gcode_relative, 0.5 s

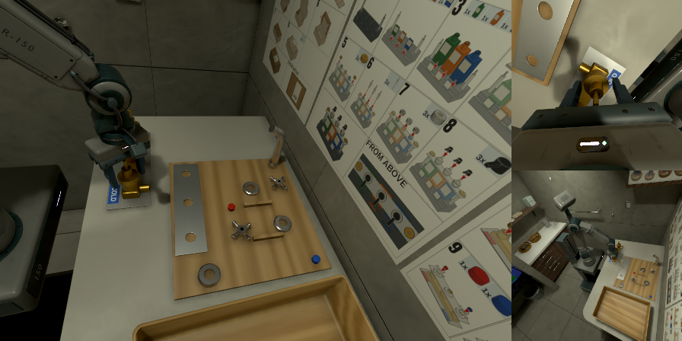R 356 77 949, 0 0 -100, -82 -57 0, 58. Base. Camera 447 -379 1432, 33 63 -70, 94 -28 19

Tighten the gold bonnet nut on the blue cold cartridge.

G91 G1 X-0.1 Y0.0 Z0.3 A0.0 B-0.1 C62.7 S58.3
